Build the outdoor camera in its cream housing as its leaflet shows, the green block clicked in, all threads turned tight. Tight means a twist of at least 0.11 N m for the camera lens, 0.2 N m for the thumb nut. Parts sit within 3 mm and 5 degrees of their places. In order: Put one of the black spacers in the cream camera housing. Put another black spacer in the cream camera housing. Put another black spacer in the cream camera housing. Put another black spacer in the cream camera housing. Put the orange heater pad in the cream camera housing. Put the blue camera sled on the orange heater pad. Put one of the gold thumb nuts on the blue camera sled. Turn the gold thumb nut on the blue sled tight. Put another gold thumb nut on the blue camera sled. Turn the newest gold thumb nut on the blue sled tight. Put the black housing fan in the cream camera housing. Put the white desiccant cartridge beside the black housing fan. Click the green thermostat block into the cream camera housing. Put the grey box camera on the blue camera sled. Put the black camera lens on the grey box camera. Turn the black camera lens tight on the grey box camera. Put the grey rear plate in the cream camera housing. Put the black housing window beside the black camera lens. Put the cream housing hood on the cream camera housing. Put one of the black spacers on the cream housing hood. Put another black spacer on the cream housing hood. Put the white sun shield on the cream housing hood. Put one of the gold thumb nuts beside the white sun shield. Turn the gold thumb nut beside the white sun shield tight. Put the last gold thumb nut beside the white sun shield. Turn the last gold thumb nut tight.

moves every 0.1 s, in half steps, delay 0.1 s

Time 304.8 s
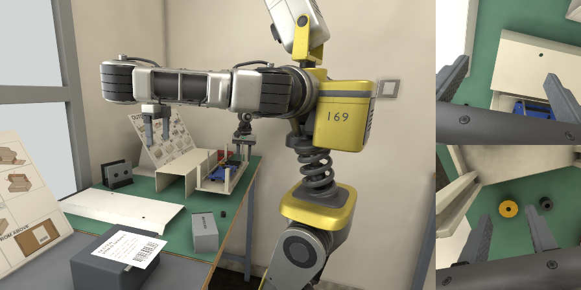C514 R532586522500600500404500530041e600510535 L448546444500600500530500595092e451498372

R499534502
R500518500
hold
hold
R500500500500500500475
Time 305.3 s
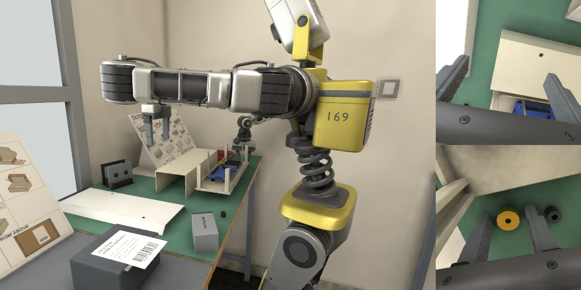C514 R532592522500600500404500530041e599513535 L448546444500600500530500595092e451498372

hold
hold
hold
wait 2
R500484500500500500504
R497466501500498500500
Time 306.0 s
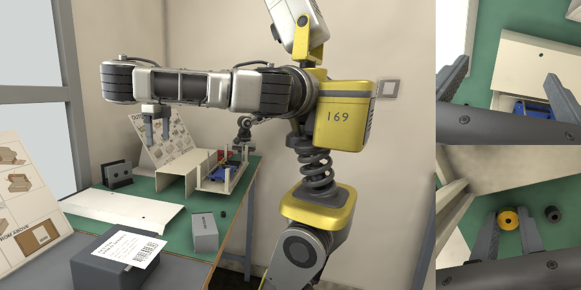C514 R532592522500600500404500529023e599513535 L448546444500600500530500595092e451498372

R486444503500486500500
R472426503500472500500e485470504
R463412506498462499500e476464505
R460404507498456499500e474462504
R458400506500454500500
